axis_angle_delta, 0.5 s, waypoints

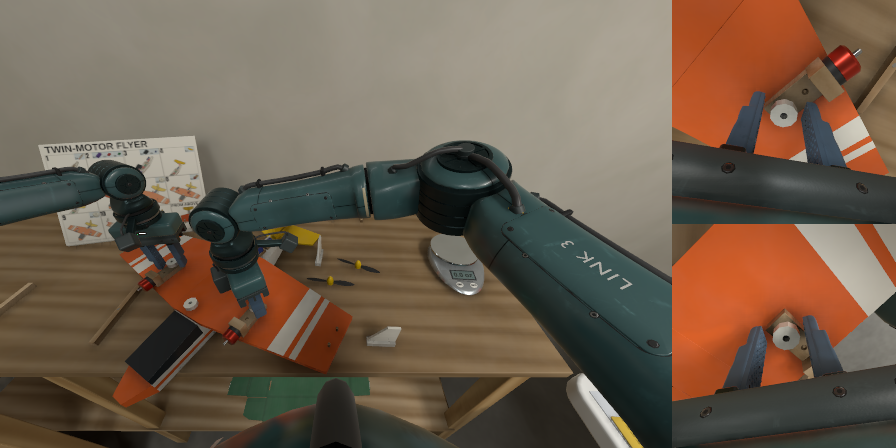R 375 155 100, 1 -2 -100, -85 -52 0, 36. L 480 379 100, 0 0 -100, -15 99 0, 36. Base. Head 0 38. Camera 116 0 494, 79 0 -62, 0 -100 0

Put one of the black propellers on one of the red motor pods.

right position: 0.6 -0.9 4.9; rotation: 0.44 0.08 -0.89 2.9
left position: -0.3 -0.4 5.5; rotation: -0.01 0.00 -1.00 2.9
base: 0.0 0.0 0.0
